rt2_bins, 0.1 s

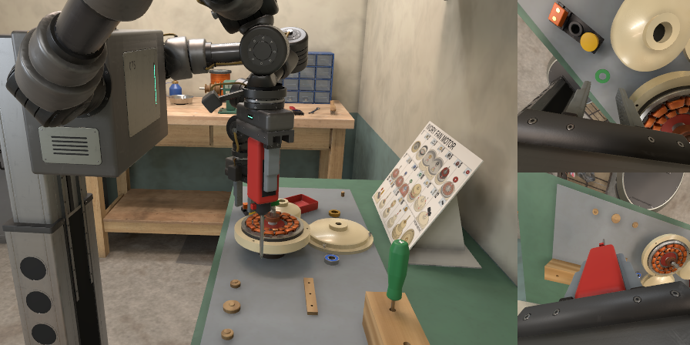R 416 -261 294, 0 0 -100, -54 84 0, 42. L 345 120 86, 0 0 -100, 73 -69 0, 42. Base. Camera 463 -956 539, -7 95 -32, 100 8 2

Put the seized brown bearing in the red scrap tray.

0 128 128 128 128 128 128 186 134 118 140 128 128 133 151 128 128 128
